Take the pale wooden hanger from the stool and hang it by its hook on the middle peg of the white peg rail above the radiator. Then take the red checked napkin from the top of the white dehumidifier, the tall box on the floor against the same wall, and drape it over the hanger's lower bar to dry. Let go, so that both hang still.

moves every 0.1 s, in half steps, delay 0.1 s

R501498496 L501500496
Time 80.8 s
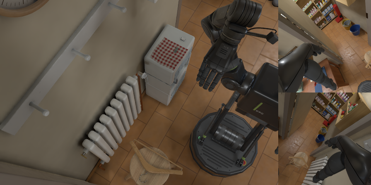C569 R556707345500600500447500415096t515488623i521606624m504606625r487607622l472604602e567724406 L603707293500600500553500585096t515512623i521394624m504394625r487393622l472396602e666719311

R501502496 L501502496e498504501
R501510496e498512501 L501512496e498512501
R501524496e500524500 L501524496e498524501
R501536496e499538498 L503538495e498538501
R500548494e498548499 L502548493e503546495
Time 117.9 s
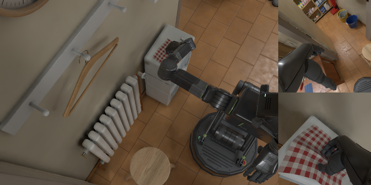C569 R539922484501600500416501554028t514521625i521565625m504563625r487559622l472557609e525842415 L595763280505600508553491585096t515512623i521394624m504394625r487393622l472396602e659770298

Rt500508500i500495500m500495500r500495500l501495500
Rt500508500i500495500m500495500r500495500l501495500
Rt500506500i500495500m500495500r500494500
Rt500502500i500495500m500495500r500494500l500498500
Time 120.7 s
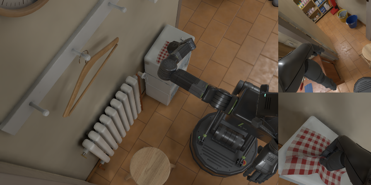C569 R539922484500600500416501554000t515537624i520549625m503546625r487547622l472549609e525842415 L595763280505600508553491585096t515512623i521394624m504394625r487393622l472396602e659770298

R501468496t503528488
R503452495
R505438494
R508420491
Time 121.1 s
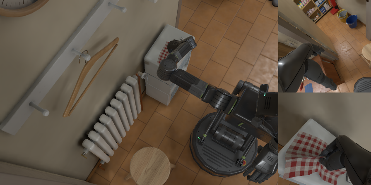C569 R540916484500600500416500554000t516538624i521550625m502546625r487547622l472549609e524840414 L595763281505600508553491585096t515512623i521394624m504394625r487393622l472396602e660770298

R513402488
R513386480502500501500e488478474
R511380468504500505500e487476469
R502378456505500511500e486464460
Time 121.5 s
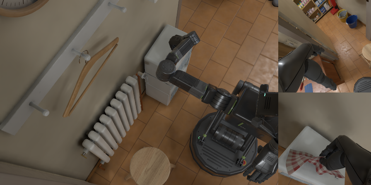C569 R542897481500600501416499554000t516538624i521550626m502546625r487547622l472549609e522835410 L595763281505600508553491585096t515512623i521394624m504394625r487393622l472396602e660769298

R492384444508500514500e487448450
R483388436509500518500e489442441
R478390431512500519500
R475394430512500519500
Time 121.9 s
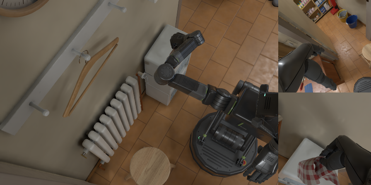C569 R539875471490599507417488554000t516538624i521550625m502546625r487547622l472549609e520826400 L595763280505600508553491585096t515512623i521394624m504394625r487393622l472396602e659770298

R475394428512500519500
R475396428513498521500
R474396426513498521500
R472398425513500523500e511450403
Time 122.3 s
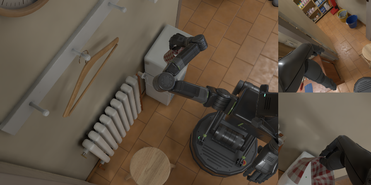C569 R534855458476596515419472552000t516538624i521550625m502546625r487547622l472549609e518817385 L595763280505600508553491585096t515512623i521394624m504394625r487393622l472396602e659770298

R470400425516500525500e515454395
R470400425516500527500
R467402424517500528500
R465406425517500528500
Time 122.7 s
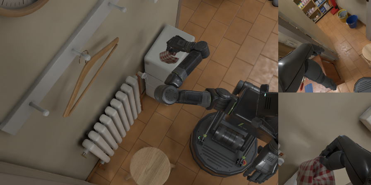C569 R528838446463590524425456549000t515538624i521550625m502546625r487547622l472549609e520809366 L595763280505600508553491585096t515512623i521394624m504394625r487393622l472396602e660769298

R463408423519498530500
R463408423520500532500
R460410420521500536500
R460412420523500535500t503528487
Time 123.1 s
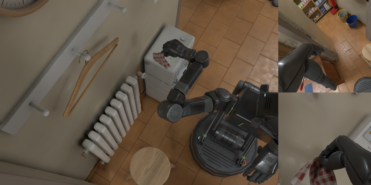C569 R519818431445575536437434541000t515537624i521549625m502546625r487547622l472549609e524811345 L595763280505600508553491585096t515512623i521394624m504394625r487393622l472396602e660769298

R458416421523498537500
R457420423523500537500
R455424424523500537500
R455428426523500537500
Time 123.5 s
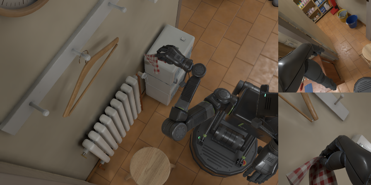C569 R510802416429553546455416529000t515537624i521549625m503546625r487547622l472549609e529822327 L595763280505600508553491585096t515512623i521394624m504394625r487393622l472396602e660769298

R456430428524498539500
R457436431524500539500
R455438432524500539500
R453442432524500539500
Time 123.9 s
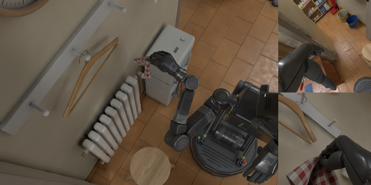C569 R500788402419527552478404514000t515537624i521549625m503546625r487547622l472549609e533840317 L595763280505600508553491585096t515512623i521394624m504394625r487393622l472396602e660769298

R454444434523500537500
R454446436523500537500e499586517
R455446438524500539500e492580529
R456450442524500539500
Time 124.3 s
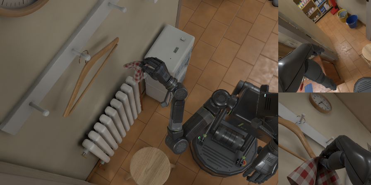C569 R491776390416498554502400499000t515537624i521549625m503546625r487547622l472549609e534858317 L595763280505600508553491585096t515512623i521394624m504394625r487393622l472396602e660769298

R456452442524500539500
R454454443524500539500
R454456443524500539500
R453456445524500539500
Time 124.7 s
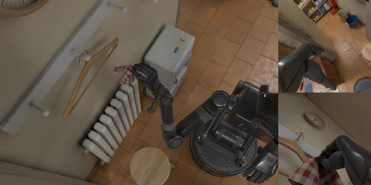C569 R481766378420469551526405483000t515537624i521549625m503546625r487547622l472549609e530872326 L595763280505600508553491585096t515512623i521394624m504394625r487393622l472396602e659770298

R453456445524500539500
R453458447523500537500
R455458446523500537500
R458460448523498535500
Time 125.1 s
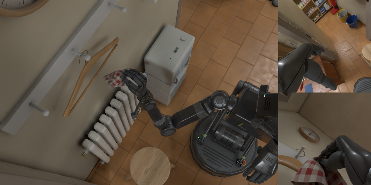C569 R473759369429446545546416471000t515537624i521549625m503546625r487547622l472549609e523877344 L595763280505600508553491585096t515512623i521394624m504394625r487393622l472396602e659770298

R462464455522498531500
R471472467516500527500
R481478478511500518500
R490486486507500510500
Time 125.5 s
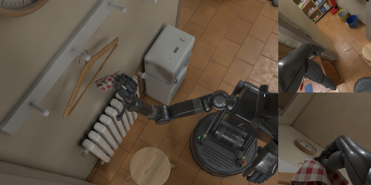C569 R464751359444426536563433460000t515537624i521549625m503546625r487547622l472549609e517871359 L595763280505600508553491585096t515512623i521394624m504394625r487393622l472396602e660770298

hold
hold
hold
hold
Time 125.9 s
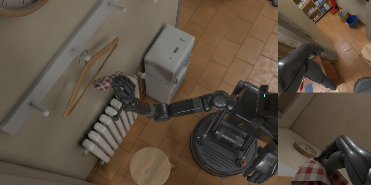C569 R463750358446423534565436459000t515537624i521549625m503546625r487547622l472549609e516868361 L595763280505600508553491585096t515512623i521394624m504394625r487393622l472396602e660770298

hold
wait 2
R503496503500496500500
R502494508500492500500
R503492518501486502500
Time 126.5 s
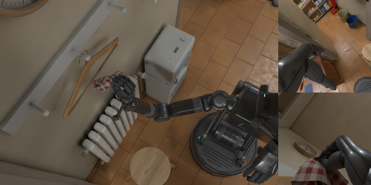C569 R463750358445423533565436460000t515537624i521549625m503546625r487547622l472549609e516868361 L595763280505600508553491585096t515512623i521394624m504394625r487393622l472396602e660770298

R502492527501480502500
R499492534500474500500
R499490538500472500500
R499490538498472501500
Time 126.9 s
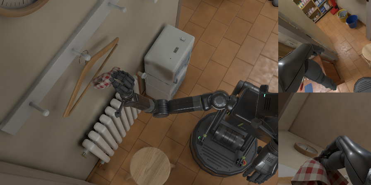C569 R462749363441423525570436469000t515537624i521549625m503546625r487547622l472549609e515867367 L595763280505600508553491585096t515512623i521394624m504394625r487393622l472396602e660770298

R499490538498470501500
R498492536500472500500
R497490534500474500500
R494492529500480500500
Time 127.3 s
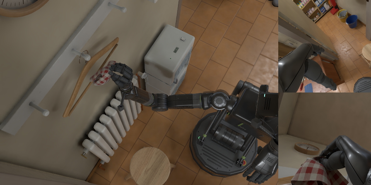C569 R461748369437423514575436483000t515537624i521549625m503546625r487547622l472549609e515865375 L595763280505600508553491585096t515512623i521394624m504394625r487393622l472396602e660770298

R491494526500484500500
R487498519500492500500
R486498515
R486500510
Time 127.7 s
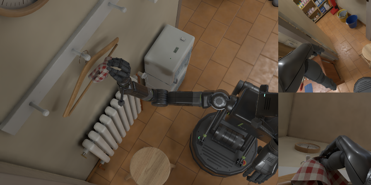C569 R459748374436423508576436490000t516537624i521549625m503546625r487547622l472549609e515863381 L595763280505600508553491585096t515512623i521394624m504394625r487393622l472396602e660769298

R488500510
R492502507
R493504506
R495504504
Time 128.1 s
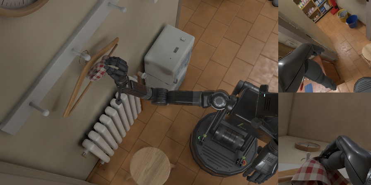C569 R456748376436423508576436490000t516537624i521549625m503546625r487547622l472549609e514862383 L595763280505600508553491585096t515512623i521394624m504394625r487393622l472396602e660769298

R497504503
hold
hold
hold
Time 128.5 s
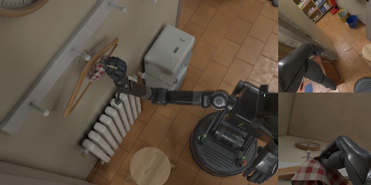C569 R455749376436423509576436490000t516537624i521549625m503546625r487547622l472549609e515862383 L595763280505600508553491585096t515512623i521394624m504394625r487393622l472396602e660769298

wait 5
R502500499500498500500
R500504500
R499506502
R499506502
R496508501500502500500
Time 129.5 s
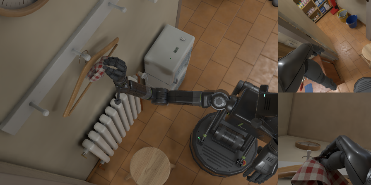C569 R455751377436423508576436491000t516537624i521549625m503546625r487547622l472549609e515863383 L595763280505600508553491585096t515512623i521394624m504394625r487393622l472396602e660769298

R496508499500504500500
R496506495500512500500
R501502489500520500500
R501500483500526500500
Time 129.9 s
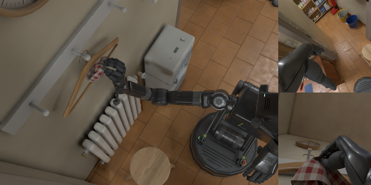C569 R453752376437424511575436487000t515537624i521549625m503546625r487547622l472549609e515863383 L595763280505600508553491585096t515512623i521394624m504394625r487393622l472396602e660769298

R500498479500530500500
R498498478500530500500
R498498478500532500500
R498500478499532498500
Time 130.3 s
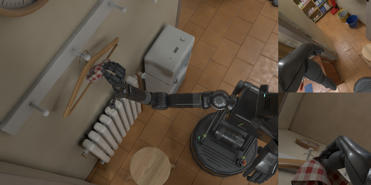C569 R453753374439424522572435474000t515537624i521549625m503546625r487547622l472549609e514864377 L595763280505600508553491585096t515512623i521394624m504394625r487393622l472396602e660769298

R500500479499528498500
R502506485496520495500
R502510491496512493500
R503516495495506489500
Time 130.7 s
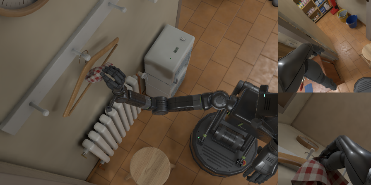C569 R452754370443426534564433462000t515538624i521549625m503546625r487547622l472549609e514865370 L595763280505600508553491585096t515512623i521394624m504394625r487393622l472396602e660769298

R504516499495504489500
R504514501493500492500
R502510501494500493500
hold
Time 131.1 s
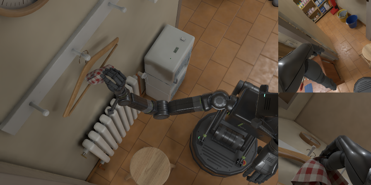C569 R452758370439431538559428463000t515538624i521549625m503546625r487547622l472549609e516869365 L595763280505600508553491585096t515512623i521394624m504394625r487393622l472396602e660770298

R504500501
hold
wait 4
R504496501501498504500e497498520
R506494505504494505500e498498528
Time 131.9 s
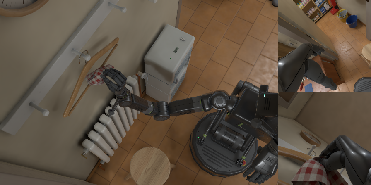C569 R452758370438432539558427464000t515538624i521549625m503546625r487547622l472549609e516870364 L595763280505600508553491585096t515512623i521394624m504394625r487393622l472396602e660770298

R509494508505488509500
R512494511506484513500
R514494511509480518500
R514492513510478520500
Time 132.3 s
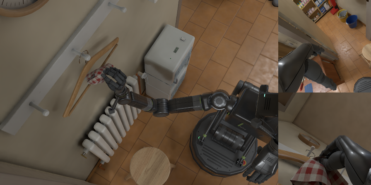C569 R453758371439428533564431466000t515538624i521549625m503546625r487547622l472549609e516869370 L595763280505600508553491585096t515512623i521394624m504394625r487393622l472396602e660769298

R514492513510478520500
R514492513510478520500
R514492511510478520500
R512490511508476521500
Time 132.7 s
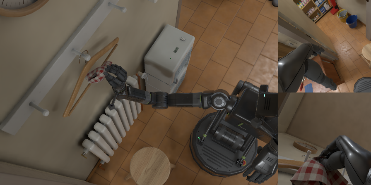C569 R455756372446418519577442472000t515537624i521549625m503546625r487547622l472549609e515866380 L595763280505600508553491585096t515512623i521394624m504394625r487393622l472396602e660769298

R511488509506478521500
R509488510505480524500
R509488508503480524500
R509488508503480524500
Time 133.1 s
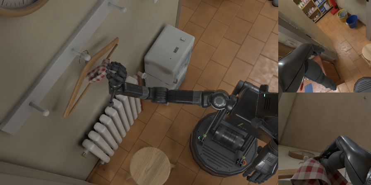C569 R457755374456411508587455482000t515537624i521549625m503546625r487547622l472549609e514859384 L595763280505600508553491585096t515512623i521394624m504394625r487393622l472396602e660769298

R509486508503482524500
R509488508504484522500
R508490506503486516500
R507492502503490510500
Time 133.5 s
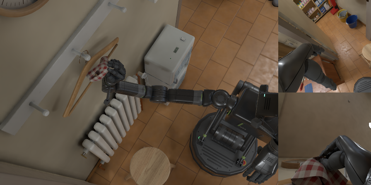C569 R458753375468405502594468491000t515537624i521549625m503546625r487547622l472549609e513848381 L595763280505600508553491585096t515512623i521394624m504394625r487393622l472396602e660769298

hold
hold
hold
hold
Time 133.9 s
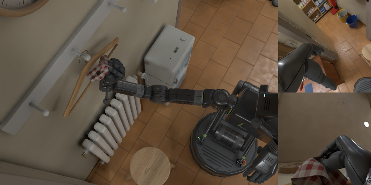C569 R459752376474403499596474496000t515537624i521549625m503546625r487547622l472549609e512844380 L595763280505600508553491585096t515512623i521394624m504394625r487393622l472396602e660769298

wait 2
R502500499499502502500
R498500499499506504500
R493502496498510507500
R490504495498512507500
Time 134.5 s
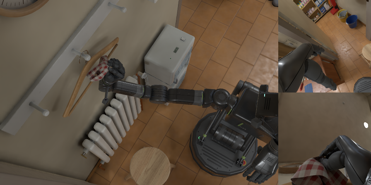C569 R458752376475403500597475495000t515537624i521549625m503546625r487547622l472549609e512842379 L595763280505600508553491585096t515512623i521394624m504394625r487393622l472396602e660769298

R490504495500516506500
R492504494501518504500
R494502495501524502500
R494504493500528500500e509462502
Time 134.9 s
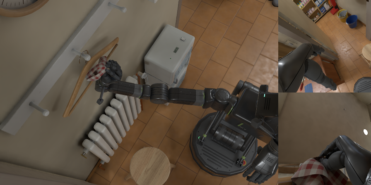C569 R456753375479402503597479485000t515537624i521549625m503546625r487547622l472549609e513832376 L595763280505600508553491585096t515512623i521394624m504394625r487393622l472396602e660769298

R494504493500532500500e506470507
R496504493500532500500e502490508
R497504490500532500500e498514507
R495504489500532500500e495524506
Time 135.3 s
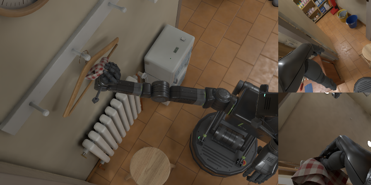C569 R453755374480402507592479466000t515537624i521549625m503546625r487547622l472549609e514826377 L595763280505600508553491585096t515512623i521394624m504394625r487393622l472396602e660769298

R494504487500530500500e495520506
R495504489502528499500e496520507
R500502492500520500500
R503500495500514500500
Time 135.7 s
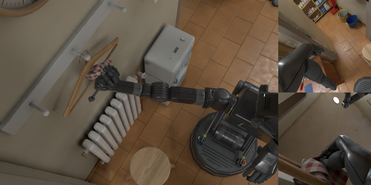C569 R451756372482402511583479449000t515538624i521549625m503546625r487547622l472549609e513830378 L595763280505600508553491585096t515512623i521394624m504394625r487393622l472396602e660769298

R503498497
hold
hold
hold
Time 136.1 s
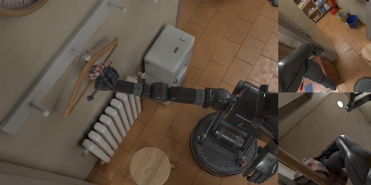C569 R451756371483402512580479444000t515538624i521549625m503546625r487547622l472549609e513832378 L595763280505600508553491585096t515512623i521394624m504394625r487393622l472396602e660769298

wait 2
R504498501499504498500
R501500502499506496500
R497502505498510494500
R494502508496512495500
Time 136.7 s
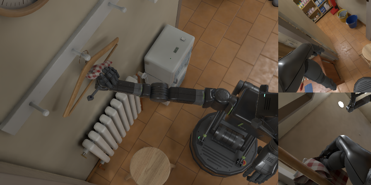C569 R450756371482402512579478442000t515538624i521549625m503546625r487547622l472549609e513834379 L595763280505600508553491585096t515512623i521394624m504394625r487393622l472396602e660769298

R493500506496514493500
R493500504494512493500
R492500502493508492500
R491500505493506492500
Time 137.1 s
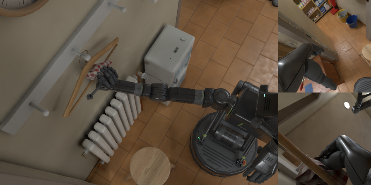C569 R448757373478404517573473437000t515538624i521549625m503546625r487547622l472549609e513839380 L595763280505600508553491585096t515512623i521394624m504394625r487393622l472396602e660769298

R492500502496506493500
R495498504496506495500
hold
hold
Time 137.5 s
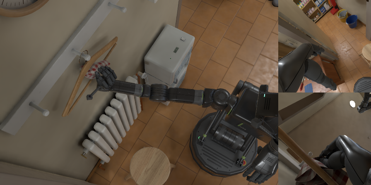C569 R446757373475405521569468435000t515538624i521549625m503546625r487547622l472549609e512842381 L595763280505600508553491585096t515512623i521394624m504394625r487393622l472396602e660769298

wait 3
R506500498
hold
R506498500
hold
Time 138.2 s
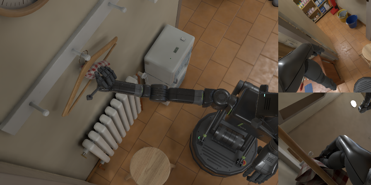C569 R445758373474406521568467435000t515538624i521549625m503546625r487547622l472549609e512842381 L595763280505600508553491585096t515512623i521394624m504394625r487393622l472396602e660769298

hold
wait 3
R504502499
R503506497501498502500
R500508494
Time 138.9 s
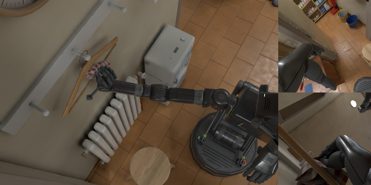C569 R445758374474406521568467435000t515538624i521549625m503546625r487547622l472549609e512843381 L595763280505600508553491585096t515512623i521394624m504394625r487393622l472396602e660769298

R497504490
R496500487
R495498485501498502500
R495498485
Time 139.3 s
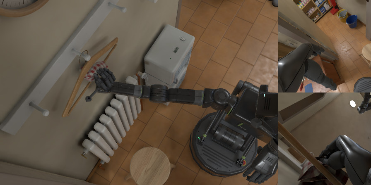C569 R444759372475405521569467435000t515538624i521549625m503546625r487547622l472549609e512840379 L595763280505600508553491585096t515512623i521394624m504394625r487393622l472396602e660769298

R499496488500498500500
R503496489
R506498492500498500500
R507498494
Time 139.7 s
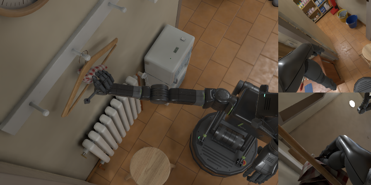C569 R442759369475405521570468436000t515538624i521549625m503546625r487547622l472549609e513832375 L595763280505600508553491585096t515512623i521394624m504394625r487393622l472396602e660769298

hold
hold
hold
hold
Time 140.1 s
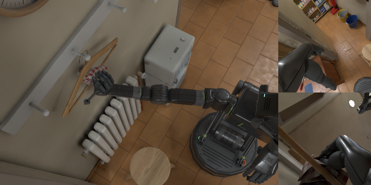C569 R442759369475405520570468437000t515538624i521549625m503546625r487547622l472549609e513832375 L595763280505600508553491585096t515512623i521394624m504394625r487393622l472396602e660769298

hold
hold
hold
hold
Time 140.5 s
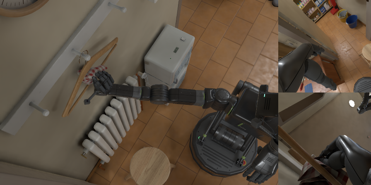C569 R442759369475405520570468437000t515538624i521549625m503546625r487547622l472549609e513832375 L595763280505600508553491585096t515512623i521394624m504394625r487393622l472396602e660769298

hold
R504496501500504500500
R503496503499510498500
R505494503498516499500
R507492504498522499500
